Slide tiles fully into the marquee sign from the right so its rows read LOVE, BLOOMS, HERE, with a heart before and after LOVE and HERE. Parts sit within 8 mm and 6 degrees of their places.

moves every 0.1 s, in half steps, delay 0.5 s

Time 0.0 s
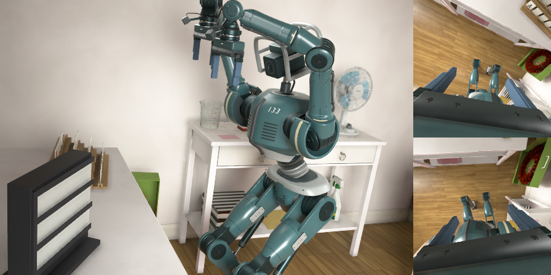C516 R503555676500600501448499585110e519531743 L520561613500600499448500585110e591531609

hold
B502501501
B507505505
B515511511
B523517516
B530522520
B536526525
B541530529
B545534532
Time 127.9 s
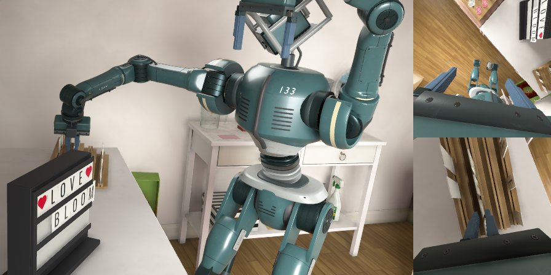C516 R400636623493594534598500519015e448565663 L531526503500600499421500561110e599496524

hold
hold
hold
R500498500
R500484500
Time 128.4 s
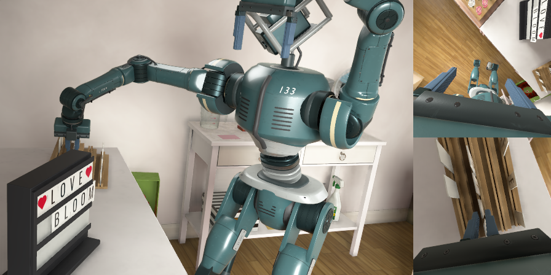C516 R400637623493594534598500519015e448565663 L531526503500600499421500561110e599496524

R500466500
R500440500500498500500
R503420494498492498500
R516410472493472491500
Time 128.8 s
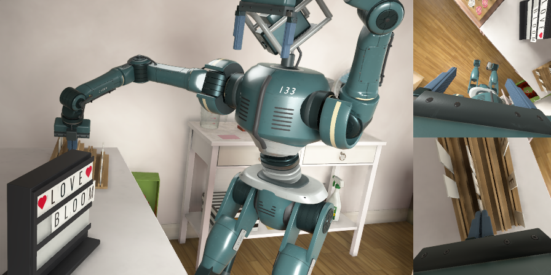C516 R400637623493594534598500519002e448565663 L531526503500600499421500561110e599496524

R531418450488450484500
R544450427482426481500
R552484416478412483500
R554504410478406487500
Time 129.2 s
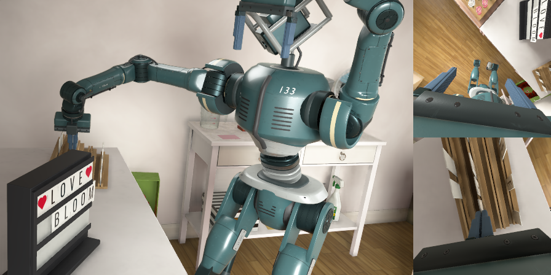C516 R400630623493594533598500520002e448565664 L531526503500600499421500561110e599496524

R554510410477404491500
R553510408476402497500
R552510410477402503500
R552510410479404509500e497494492
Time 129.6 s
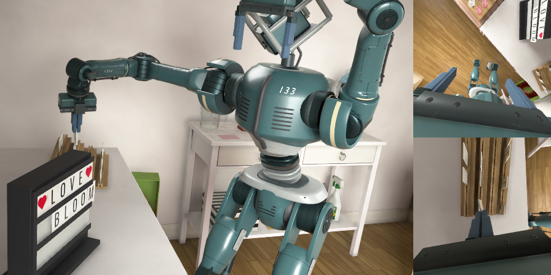C516 R406615614492597523585495552002e449564666 L531526503500600499421500561110e599496524

R554510410478404513500e495492489
R554510410479404519500e494490483
R552512412478406525500
R550512412480408530500
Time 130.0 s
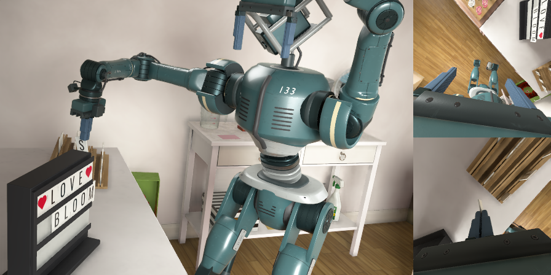C516 R418616595490600500531503595002e449564665 L531526503500600499421500561110e599496524

R552514412481410534500
R551514402481416538500
R544514397483428536500
R527512401488452527500e474482420
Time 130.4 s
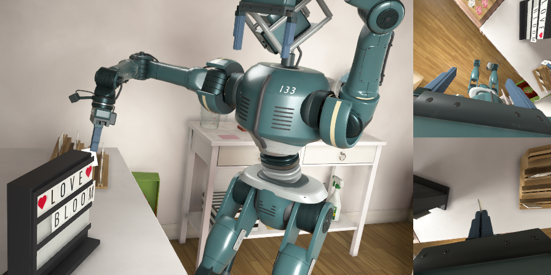C516 R429618576489597477461517591002e448563663 L531526503500600499421500561110e599496524

R509506414494476515500e480482423
R498502439497492506500e488488440
R491500460e493494461
R491498477
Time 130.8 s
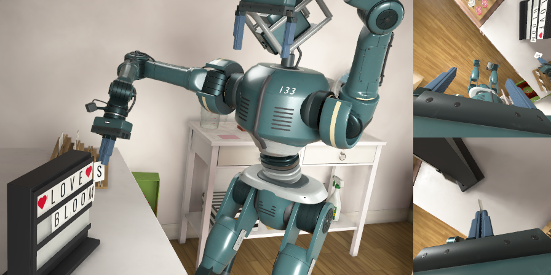C516 R440621557488589456411510545002e444561655 L531526503500600499421500561110e599496524

R496500487
R499502494
hold
hold
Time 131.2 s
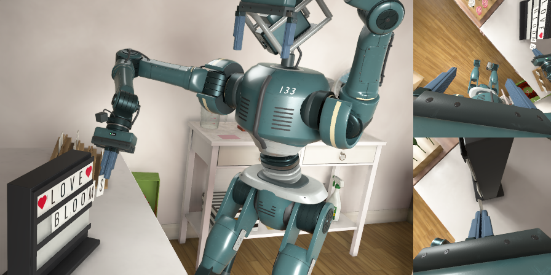C516 R444623539488585449402500522002e440558640 L531526503500600499421500561110e599496524

hold
hold
R497498492
R496498485
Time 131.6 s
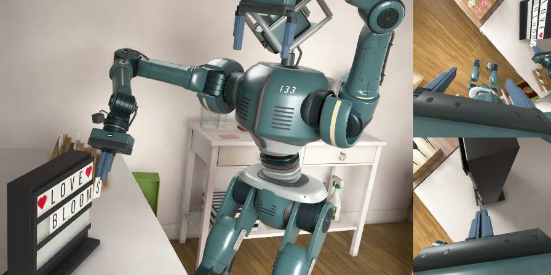C516 R443622535488585448403500522002e439558636 L531526503500600499421500561110e600495524

R494500487
R493500493
R497504496
R497506496
R497506494504500501500
R497502492512502498500
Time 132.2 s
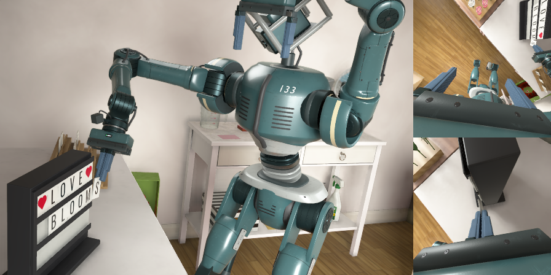C516 R443622534488585448403500522002e439557634 L531526503500600499421500561110e600495524

R496498487519502496500
R494494483523500495500
R494494481521500495500
R497496479517500496500
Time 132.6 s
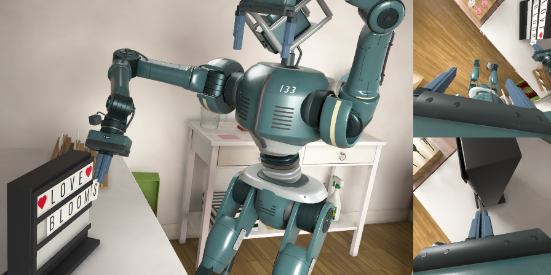C516 R442623532488585448403500522002e439558633 L531526503500600499421500561110e600495524

R498498484
R499498490
R499498496
R500500498500500500500
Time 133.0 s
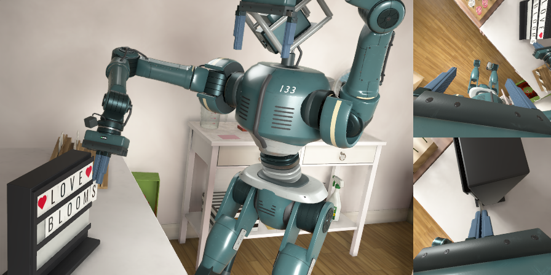C516 R441623530490591459403500522002e439555625 L532525503500600499421500561110e600495524

hold
hold
R500500500500500500513
hold
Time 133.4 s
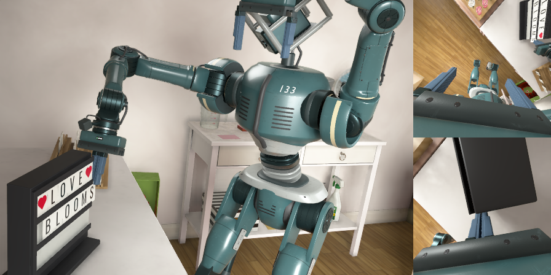C516 R441622526492594466403499522002e440554618 L531526503500600499421500561110e600495524

hold
hold
hold
R501506508
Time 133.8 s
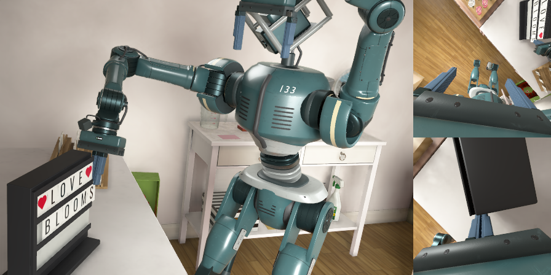C516 R441622526492594466403499522002e440554618 L531526503500600499421500561110e600495524

R504512519498500500500
R506520529492500501500
R510522530488500502500e498504544
R518522519488500502500e500504532
R524516501490500503500e498510512
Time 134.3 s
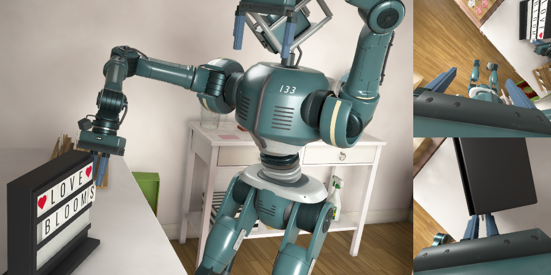C516 R441622526492594466403499522015e440554618 L531526503500600499421500561110e600495524

R519510490492500503500e498510500
R510506483492500501500e499506494
R501502480494500501500e499504492
R497500479494500501500e502498488
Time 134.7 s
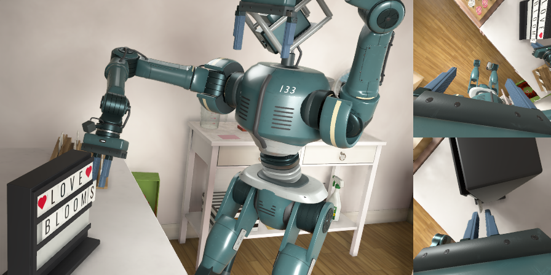C516 R442626531491592462403500522015e439555625 L531526503500600499421500561110e599495524

R495500479496500501500e499502490
R494500481496500501500e499504490
R494498481
R496500485
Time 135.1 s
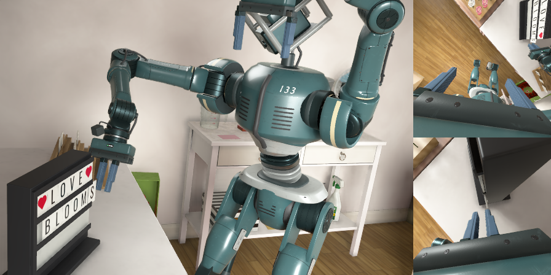C516 R446628530490589455403500522015e439557626 L531526503500600499421500561110e599495524

R497498490
hold
hold
hold
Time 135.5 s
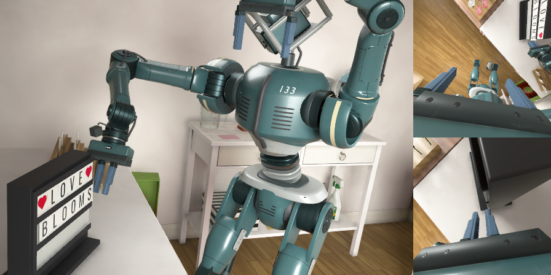C516 R445628526489587452403500522015e439557623 L531525503500600499421500561110e599495524

R506498519
R507494539
R499490568500504498500
R486488589503514492500
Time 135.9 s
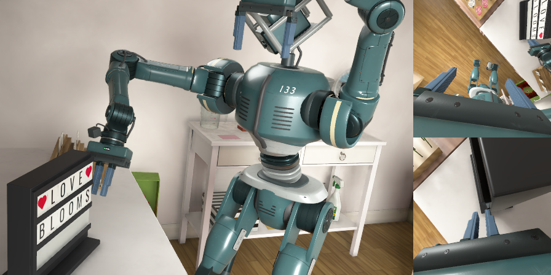C516 R444628524489587452403500522015e439557621 L531526503500600499421500561110e599495524

R464490602511536481500
R445492608516556472500
R440494603520572470500
R443496597522582471500e512498544
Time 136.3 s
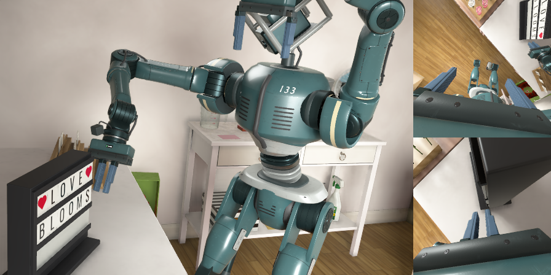C516 R445627529489587452403500523015e439557625 L531526503500600499421500561110e599495524

R443496593524588473500e510494532
R443494595523590479500
R443492593524590485500
R443492593523590491500
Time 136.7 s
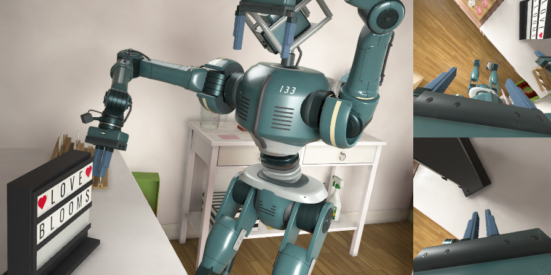C516 R437625551489592462414510551015e441559644 L531526503500600499421500561110e599495524

R443492593525590495500
R445492594524588501500
R445492594523588507500
R443492593524588513500e502496502
